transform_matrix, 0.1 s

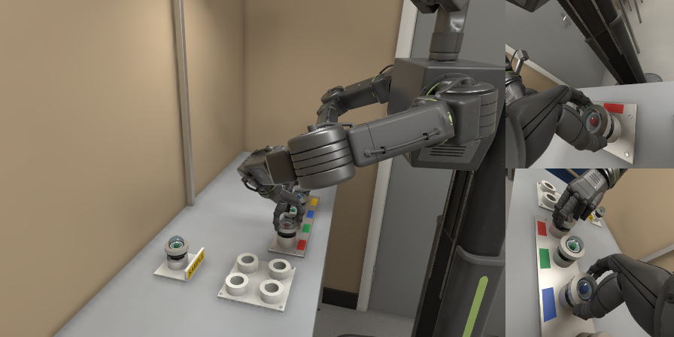R 367 -102 68, -2 -1 -100, 83 56 -2, 51, tips 13 7 105, 20 71 105, 5 70 105, -8 33 50, -17 33 45. L 393 76 66, 1 0 -100, 79 62 1, 51, tips 13 -7 104, 20 -71 106, 5 -70 105, -8 -34 49, -18 -34 45. Base. Camera 376 892 547, 13 -92 -37, -99 -14 1
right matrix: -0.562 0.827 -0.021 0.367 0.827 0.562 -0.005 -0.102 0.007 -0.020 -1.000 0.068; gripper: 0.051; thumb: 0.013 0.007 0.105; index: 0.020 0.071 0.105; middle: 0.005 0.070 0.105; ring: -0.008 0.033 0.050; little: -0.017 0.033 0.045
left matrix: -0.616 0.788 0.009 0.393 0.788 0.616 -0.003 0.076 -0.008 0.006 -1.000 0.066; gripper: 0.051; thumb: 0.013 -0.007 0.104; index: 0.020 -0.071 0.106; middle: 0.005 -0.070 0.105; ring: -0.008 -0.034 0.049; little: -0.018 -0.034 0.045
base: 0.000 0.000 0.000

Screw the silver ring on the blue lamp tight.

right matrix: -0.422 0.907 0.000 0.367 0.907 0.422 0.004 -0.102 0.004 0.001 -1.000 0.065; gripper: 0.036; thumb: 0.014 0.023 0.103; index: 0.019 0.065 0.105; middle: 0.005 0.062 0.104; ring: -0.008 0.033 0.049; little: -0.017 0.033 0.044
left matrix: -0.494 0.870 0.006 0.393 0.870 0.494 -0.003 0.076 -0.005 0.003 -1.000 0.064; gripper: 0.036; thumb: 0.013 -0.023 0.103; index: 0.019 -0.064 0.105; middle: 0.005 -0.063 0.105; ring: -0.008 -0.035 0.047; little: -0.018 -0.035 0.043
